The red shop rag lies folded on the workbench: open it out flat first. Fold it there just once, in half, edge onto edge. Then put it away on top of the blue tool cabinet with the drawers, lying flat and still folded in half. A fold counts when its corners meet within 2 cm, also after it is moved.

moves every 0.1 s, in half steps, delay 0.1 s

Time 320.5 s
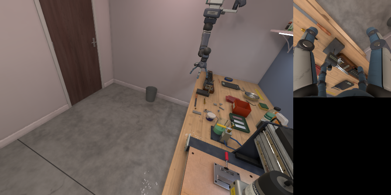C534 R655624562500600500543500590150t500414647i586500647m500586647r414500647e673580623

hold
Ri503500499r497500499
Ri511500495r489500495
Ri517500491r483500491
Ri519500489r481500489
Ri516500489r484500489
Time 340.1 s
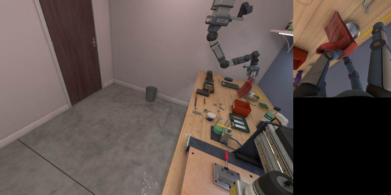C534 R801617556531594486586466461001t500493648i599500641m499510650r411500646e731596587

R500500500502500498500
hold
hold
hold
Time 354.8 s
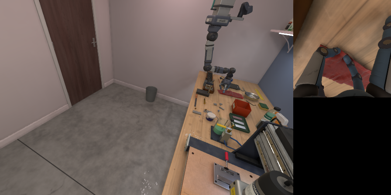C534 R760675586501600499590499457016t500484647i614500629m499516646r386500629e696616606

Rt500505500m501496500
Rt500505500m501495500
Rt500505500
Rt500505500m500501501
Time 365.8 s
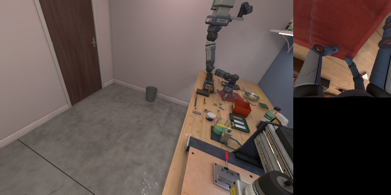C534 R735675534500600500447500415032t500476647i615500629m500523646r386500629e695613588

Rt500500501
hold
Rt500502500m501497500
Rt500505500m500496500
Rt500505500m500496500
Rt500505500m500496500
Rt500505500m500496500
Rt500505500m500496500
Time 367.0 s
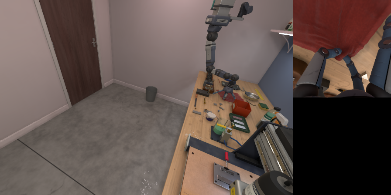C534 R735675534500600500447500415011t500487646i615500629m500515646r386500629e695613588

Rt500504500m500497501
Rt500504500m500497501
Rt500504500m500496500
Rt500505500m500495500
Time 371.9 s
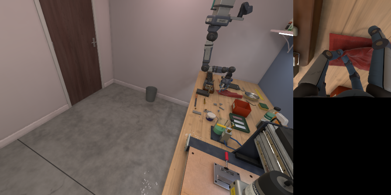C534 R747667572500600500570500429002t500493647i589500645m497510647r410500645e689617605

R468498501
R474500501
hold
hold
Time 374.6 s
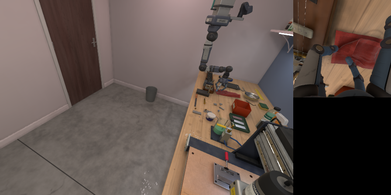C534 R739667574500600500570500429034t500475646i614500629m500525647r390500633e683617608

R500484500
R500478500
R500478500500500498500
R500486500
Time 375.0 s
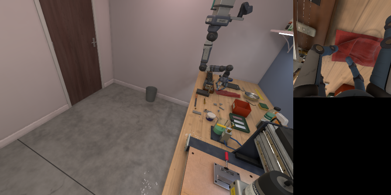C534 R739663574500600500570499429034t500475646i614500629m500525647r390500633e684617608

hold
hold
hold
R524494483498488498500t500498500m500502500
R551486461496476498500t500495500m500505500
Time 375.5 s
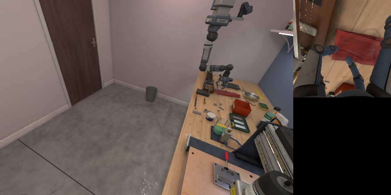C534 R739662574501600500570499429034t500475646i614500629m500525647r390500633e684617608

R571482446498470498500t500493500m500508500
R578482442500466502500m500506500
R582480440500464504500
R582480440502464502500
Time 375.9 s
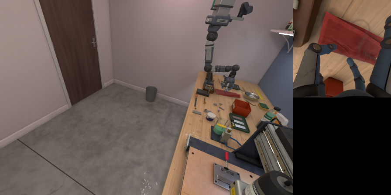C534 R753659563502600499584498446047t500468646i614500629m500532647r390500633e698614598

R580480440502464502500
R575480444500466500500
R563484454498472500500
R545490465500480500500
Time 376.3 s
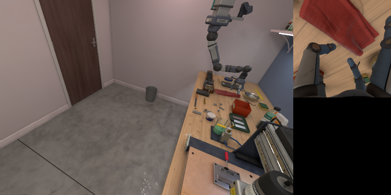C534 R771654550500600500596500471049t500467646i614500629m500533647r390500633e716605586

R525494481500488500500
R508498494
hold
hold
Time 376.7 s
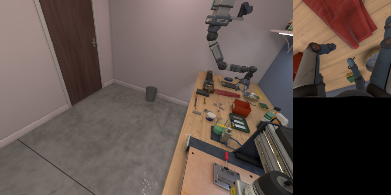C534 R777653545499600500598501481049t500467646i614500629m500533647r390500633e723599582

hold
R498510500e498514502
R500528500e498530502
R500540502e498540502
R500542500e500542502
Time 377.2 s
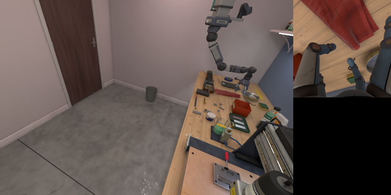C534 R777656545500600500598500481049t500467646i614500629m500533647r390500633e722603582

R500538500e500542500
R500526500e500530500
hold
hold
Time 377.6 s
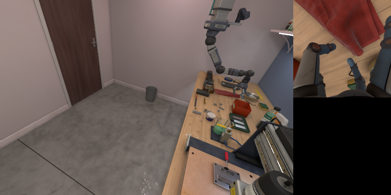C534 R777664545500600500598500481049t500467646i614500629m500533647r390500633e722611582

hold
hold
R504504512
R507510524
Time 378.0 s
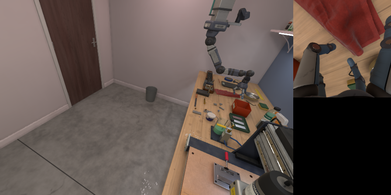C534 R777664545500600500598500481049t500467646i614500629m500533647r390500633e722611582

R509518524
R506524514
R502528508
R502530508
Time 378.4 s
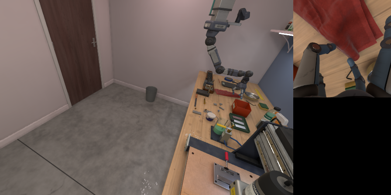C534 R779668549500600500598500481049t500467646i614500629m500533647r390500633e722612584

R504526512
R504520516
R500510512
hold
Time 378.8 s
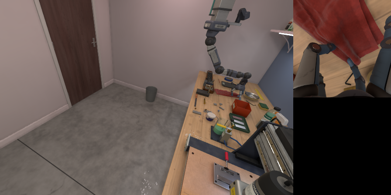C534 R780673552499600500598500481049t500467646i614500629m500533647r390500633e722613586

R500502500
hold
R500500500
hold
R500502494t500499501
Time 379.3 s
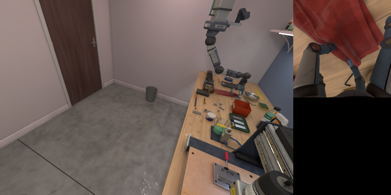C534 R779674553500600500598500481049t500467646i614500629m500533647r390500633e722613586

R502504488m501501500
R505504474
R505500466
R505492466m499502500
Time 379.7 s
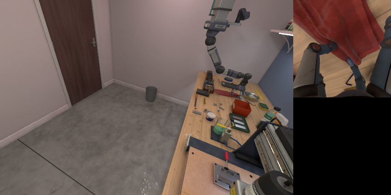C534 R780674549500600500598500481049t500467647i614500629m501532646r390500633e723612584

R505482474
R504466486t500500499
R502458496500504500500
R498470504500526500500m500499500
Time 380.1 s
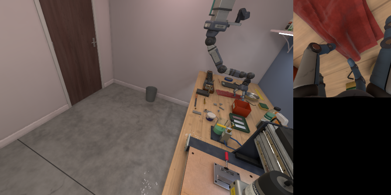C534 R781668544500600500598500481051t500467647i614500629m500534646r390500633e725609581

R496484508500550500500
R496494512500564500500
R496498512500570500500
R494500512500570500500
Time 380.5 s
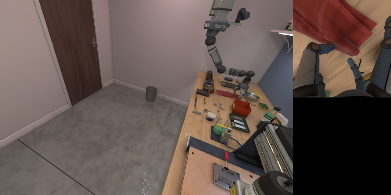C534 R780665546500600500583500444050t500467646i614500629m500533646r390500633e724609581

R496500512500570500500
R496500512500570500500
R496498512500570500500
R496498512500570500500
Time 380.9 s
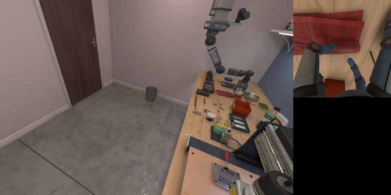C534 R779665549500600500543500409050t500467646i614500629m500533646r390500633e723611583

R496498510500570500500
R496500510500570500500
R496500510500566500500
R498500508500540500500
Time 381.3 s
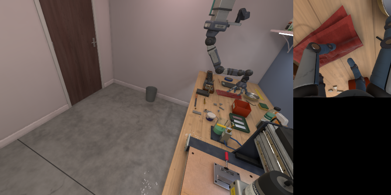C534 R778665551500600500490500400050t500467646i614500629m500533646r390500633e722613585

hold
R500500500500502500500
hold
hold
R500514506500502500500
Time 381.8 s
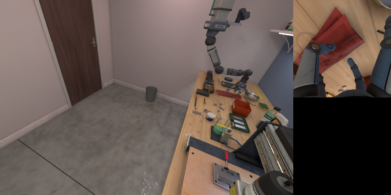C534 R778665552500600500478500402050t500467646i614500629m500533646r390500633e721613585

R498528512500506500500
R498532510
R500530504
R500526500
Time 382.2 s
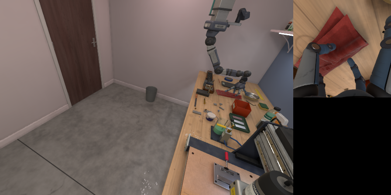C534 R778669553499600500476500403050t500467646i614500629m500533646r390500633e720614586

R500524500
R500514500
R500504500
Rt500500501
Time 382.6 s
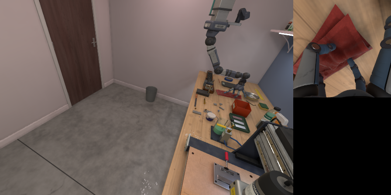C534 R778674553500600500476500403050t500467646i614500629m500533646r390500633e720614587

Rm500501501
Rt500497501m500504501
R500502502t500493500m500508501
R500502506t500489500m500511500
R500502508t500489500m500511500
R500502506t500491500m500510500
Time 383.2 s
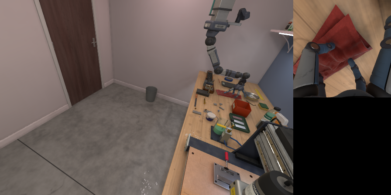C534 R778674554500600500476500403058t500462646i614500629m500537646r390500633e720614587

R502502506m500508501
R502502506t500497500m500503500
Rt500504500i499500501m500494500r496500497
R500500504t500509499i496500503m500487498r500500499
